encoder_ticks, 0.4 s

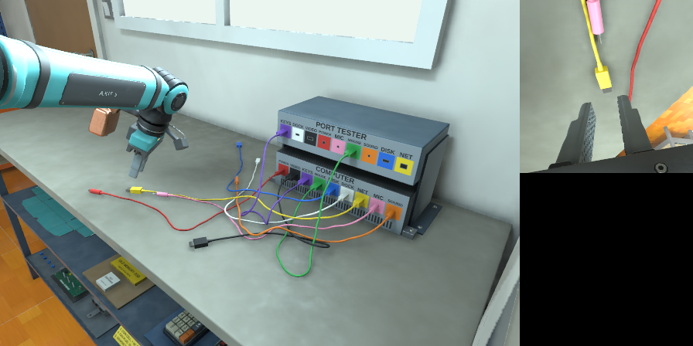R joints -19 -7 114 24 81 -111, 491 242 68, -24 35 -91, -83 -56 1, 25. Base. Camera 99 -491 465, 68 57 -46, 65 -76 1
1835,1966,3343,2325,2973,790,25,0,0,2048

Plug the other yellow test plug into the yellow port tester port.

1832,1970,3367,2329,2947,782,25,0,0,2048
